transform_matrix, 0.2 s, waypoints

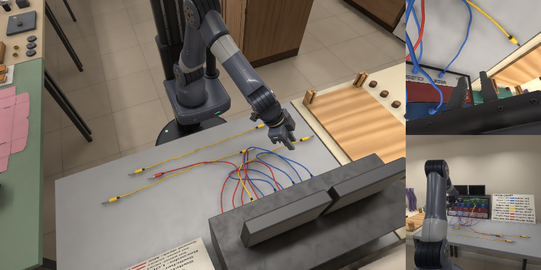R 573 205 139, 36 44 -82, -78 63 0, 26. Base. Camera 927 -212 886, -56 16 -82, 36 93 -6
matrix: -0.515 -0.777 0.362 0.573 -0.637 0.630 0.444 0.205 -0.573 -0.002 -0.820 0.139; gripper: 0.026
base: 0.000 0.000 0.000

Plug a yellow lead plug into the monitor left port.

matrix: -0.409 -0.865 0.290 0.554 -0.705 0.502 0.502 0.244 -0.580 0.001 -0.815 0.120
